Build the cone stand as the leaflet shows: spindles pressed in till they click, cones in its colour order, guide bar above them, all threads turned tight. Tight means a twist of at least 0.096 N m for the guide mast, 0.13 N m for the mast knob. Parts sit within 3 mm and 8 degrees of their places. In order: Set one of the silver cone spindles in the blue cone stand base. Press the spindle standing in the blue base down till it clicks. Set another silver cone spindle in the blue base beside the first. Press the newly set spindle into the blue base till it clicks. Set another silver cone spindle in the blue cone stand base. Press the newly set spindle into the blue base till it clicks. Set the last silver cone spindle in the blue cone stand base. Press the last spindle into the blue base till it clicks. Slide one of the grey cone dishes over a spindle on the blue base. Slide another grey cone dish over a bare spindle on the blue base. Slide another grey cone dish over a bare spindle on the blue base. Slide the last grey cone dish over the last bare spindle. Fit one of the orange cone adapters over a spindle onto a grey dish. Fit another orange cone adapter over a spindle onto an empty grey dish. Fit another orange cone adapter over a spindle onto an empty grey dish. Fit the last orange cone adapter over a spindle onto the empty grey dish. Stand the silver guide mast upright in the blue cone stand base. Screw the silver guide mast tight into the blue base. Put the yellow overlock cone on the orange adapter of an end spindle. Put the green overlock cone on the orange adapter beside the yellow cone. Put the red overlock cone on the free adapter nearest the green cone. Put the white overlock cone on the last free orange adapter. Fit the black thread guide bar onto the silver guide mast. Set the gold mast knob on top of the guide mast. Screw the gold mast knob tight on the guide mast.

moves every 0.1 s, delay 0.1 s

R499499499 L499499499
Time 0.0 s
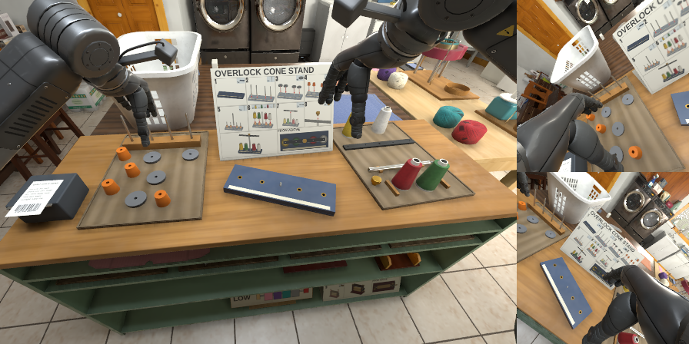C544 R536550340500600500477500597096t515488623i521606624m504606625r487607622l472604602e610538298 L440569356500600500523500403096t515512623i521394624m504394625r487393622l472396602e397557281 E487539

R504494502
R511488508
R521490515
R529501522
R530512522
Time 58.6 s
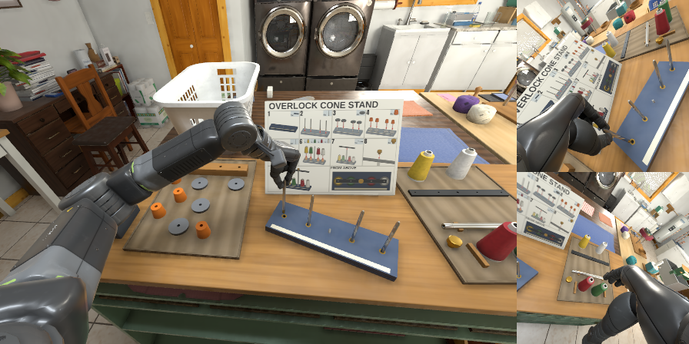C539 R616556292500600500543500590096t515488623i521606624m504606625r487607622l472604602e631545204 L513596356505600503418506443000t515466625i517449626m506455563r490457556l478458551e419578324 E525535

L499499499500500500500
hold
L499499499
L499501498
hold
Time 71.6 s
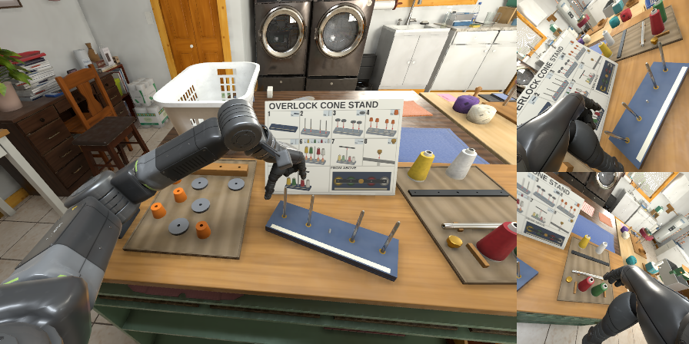C539 R616556292500600500543500590096t515488623i521606624m504606625r487607622l472604602e631545205 L513595352502600502418502443070t515512623i515397625m506457574r490460566l479461560e421578325 E525535

L497477502499495499500t500486502i500509501
L493481510498490498500t500485499i500511500
L489494516496486497500t500488494i500510496
L487503518496483496500t500491490i500509489
L488508517496483496500t500496494i500505492
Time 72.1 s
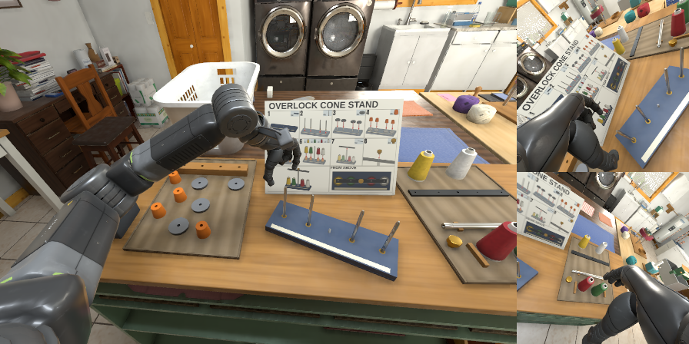C539 R616556292500600500543500590096t515488623i521606624m504606625r487607622l472604602e631545205 L510589358506600498431502428042t516492619i515414621m506457574r490460566l479461560e420574326 E525535

L489510515496483496500t500498497i500502497
L489511513497482496500t500500498i499500498
L490511512497482495500
L491511511497483495500t499500499
L491512511498483495500
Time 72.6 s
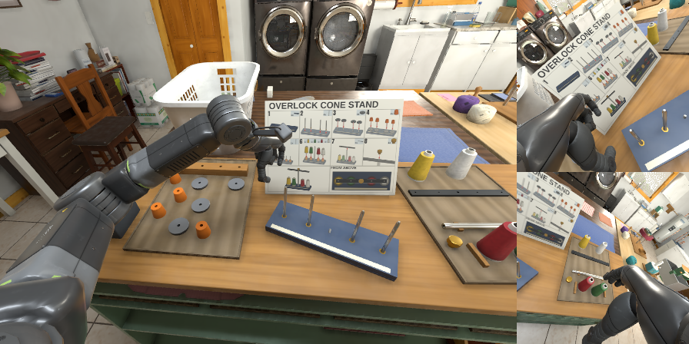C539 R616556292500600500543500590096t515488623i521606624m504606625r487607622l472604602e631545205 L505595365515599494457501410039t515490614i515416615m506457574r490460566l479461560e417578323 E525535

L491513511498483495500
L491513511498483495500
L491513510499483495500
L491514510499482495500
L492515510499483495500
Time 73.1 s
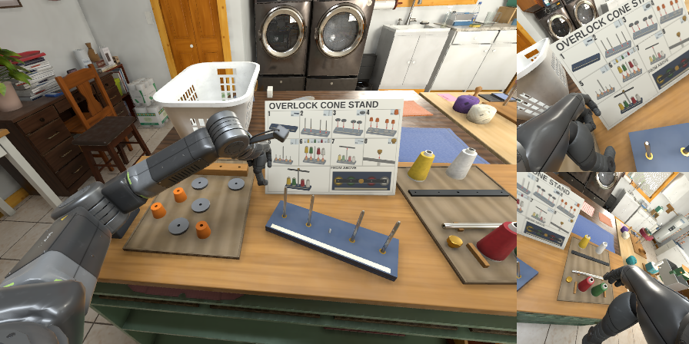C539 R616556292500600500543500590096t515488623i521606624m504606625r487607622l472604602e631545204 L501602371526597498487501401039t515490614i515416615m506457574r490460566l479461560e415582321 E525535

L492517509500484495500e497507496
L493517508500485495500
L494516506500487496500
L496514504500490497500
L497508501
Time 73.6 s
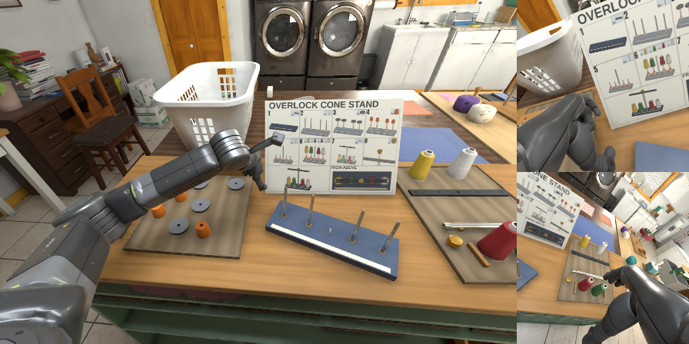C539 R616556292500600500543500590096t515488623i521606624m504606625r487607622l472604602e631545205 L498611376533594504512500401039t515490614i515416615m506457574r490460566l479461560e414587319 E525535

L499502500
hold
hold
B500499501
B502493509
B505482525
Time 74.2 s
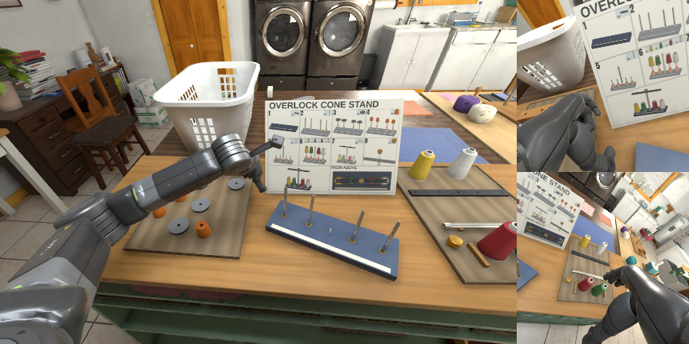C539 R616555292500600500543500590096t515488623i521606624m504606625r487607622l472604602e632545204 L499612376533594505513500401039t515490614i515416615m506457574r490460566l479461560e415587319 E525535

B509470542
B512459555
B514453564
B515451567
B515453565
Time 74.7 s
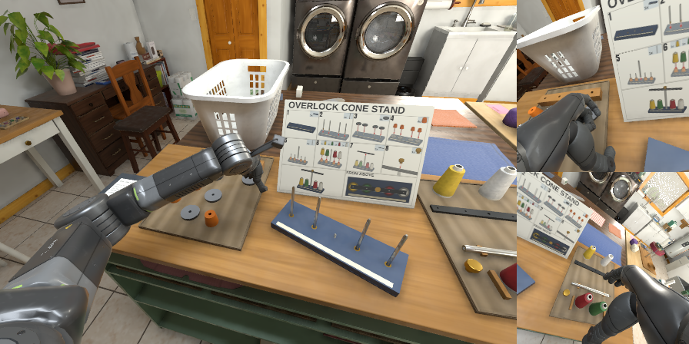C539 R616556292500600500543500590096t515488623i521606624m504606625r487607622l472604602e630545205 L498612376533594505513501401039t515490614i515416615m506457574r490460566l479461560e414587319 E525535

B513458558
B510468545
B506479529
hold
hold
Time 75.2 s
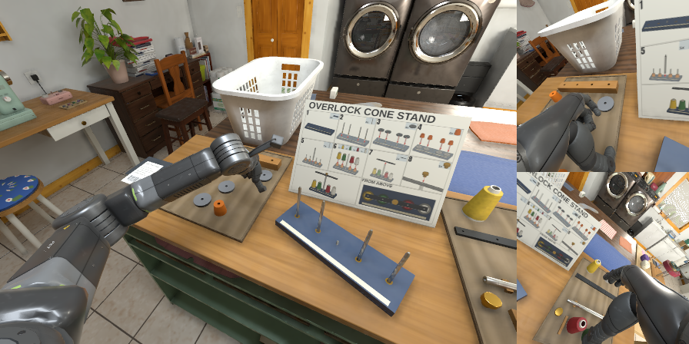C539 R615556292500600500542500591096t515488623i521606624m504606625r487607622l472604602e629545205 L497612376533594505513501401039t515490614i515416615m506457574r490460566l479461560e412587319 E525535

hold
hold
hold
hold
L500499499
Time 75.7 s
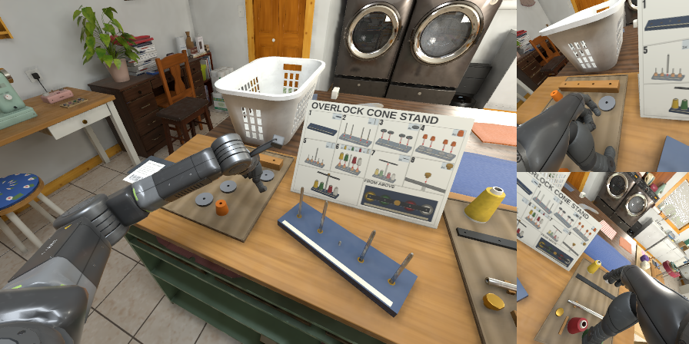C539 R616556292500600500543500590096t515488623i521606624m504606625r487607622l472604602e631545205 L498612376533594505513500401039t515490614i515416615m506457574r490460566l479461560e414587319 E525535

hold
hold
hold
L500498501
L500491507500496499500
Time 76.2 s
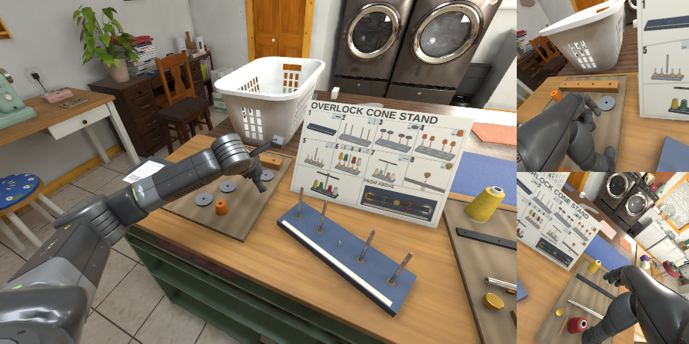C539 R616556292500600500543500590096t515488623i521606624m504606625r487607622l472604602e631545205 L498612376533594505513500401039t515490614i515416615m506457574r490460566l479461560e415587319 E525535

L501484516500492497500
L502489527501488496500
L502500534501485495500
L503509535501484495500
L503513534502483495500
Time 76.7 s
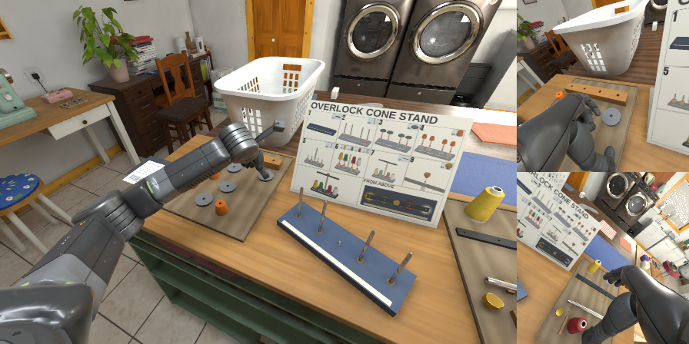C539 R616556292500600500543500590096t515488623i521606624m504606625r487607622l472604602e631545205 L500610390538592513534499406039t515490614i515416615m506457574r490460566l479461560e424588322 E525535

L503517531503483496500
L502520528503485496500
L502521521502488496500e517506501
L500520514502491498500
L500512507502495499500
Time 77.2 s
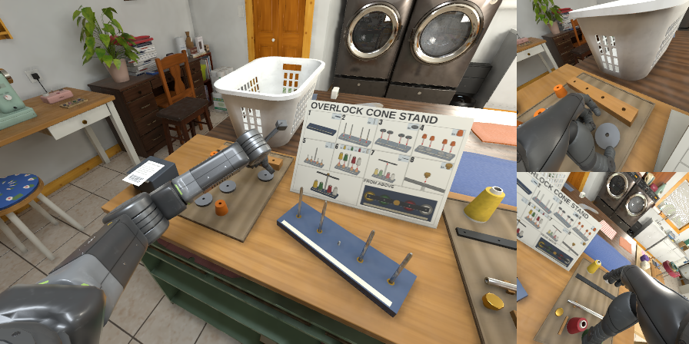C539 R616556292500600500543500590096t515488623i521606624m504606625r487607622l472604602e631545204 L501620404539589525555499417039t515490614i515416615m506457574r490460566l479461560e434591323 E525535

L499505501
hold
hold
L499507500
L500516500
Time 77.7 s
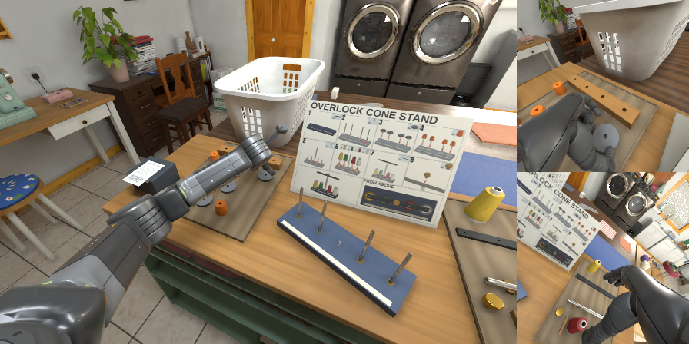C539 R616556292500600500543500590096t515488623i521606624m504606625r487607622l472604602e631545204 L501623405539588526557500418039t515490614i515416615m506457574r490460566l479461560e434593323 E525535

L500520499
L500517499
L499514499
L499511499
hold
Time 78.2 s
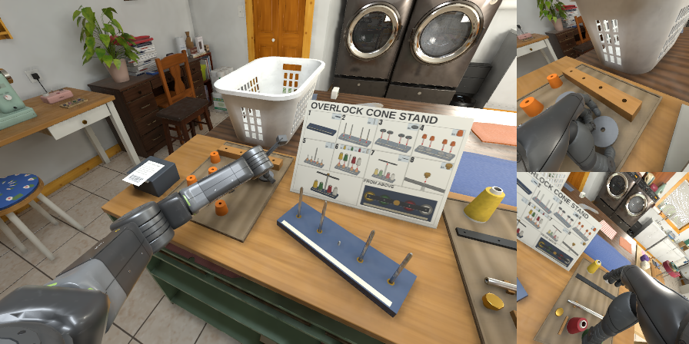C539 R616556292500600500543500590096t515488623i521606624m504606625r487607622l472604602e631545204 L501631405539588526556500417039t515490614i515416615m506457574r490460566l479461560e435596321 E525535

hold
hold
Lt500497496i501503496
Lt500495493i501505493
Lt500495494i501505494
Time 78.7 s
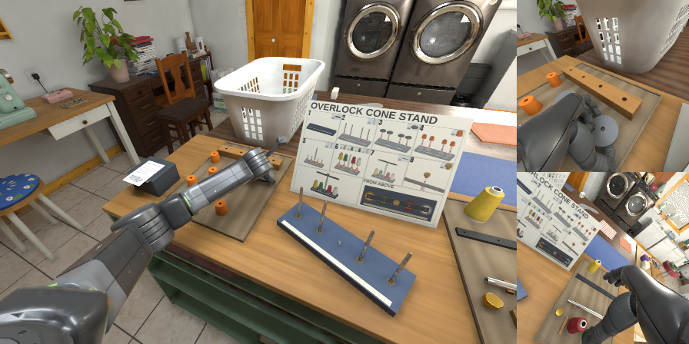C539 R616556292500600500543500590096t515488623i521606624m504606625r487607622l472604602e631545205 L501632405539588526556500417035t516487610i515418611m506457574r490460566l479461560e435596321 E525535

Lt500499502i500502502
L499498499t500498504i500505504m500500497r500500497l501500498
Ll501500497
L499498499t500495499i501506498m500500497r500500497
L500487499500501500500m500500497r500500497l500500497
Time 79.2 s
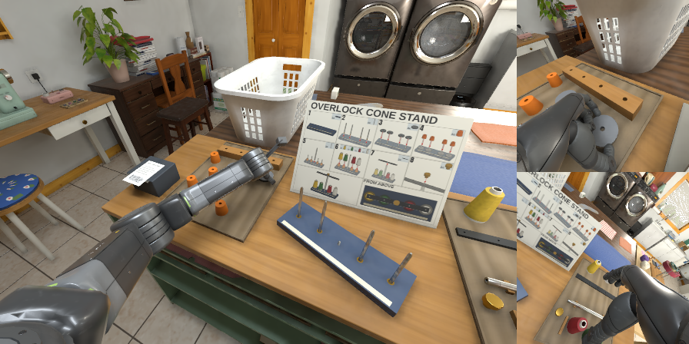C539 R616556292500600500543500590096t515488623i521606624m504606625r487607622l472604602e631545205 L501632405539588526557500418034t516487612i515419613m506456571r490460563l479461557e435596321 E525535

L501473498500502500500m500500497r500500497
L503458495500503500500i500504499m500500497r500500497l500499498e495484508
L506453489500505500500e495482508
L511453482500506500500m500500497r500499498l500499498e497484507
L515456476500507500500
